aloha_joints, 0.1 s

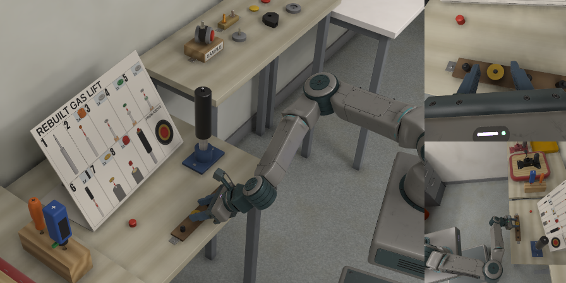R joints 31 97 69 112 22 -75 99, 646 166 44, 78 0 -62, 1 -100 2, 52. Torso joints 519. Camera 167 1239 1355, 28 -69 -67, -93 -38 0
[0.533, 1.687, 1.209, 1.946, 0.389, -1.317, 1.721, 0.47, 0.519]

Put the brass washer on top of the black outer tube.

[0.528, 1.698, 1.198, 1.924, 0.375, -1.301, 1.723, 0.47, 0.519]
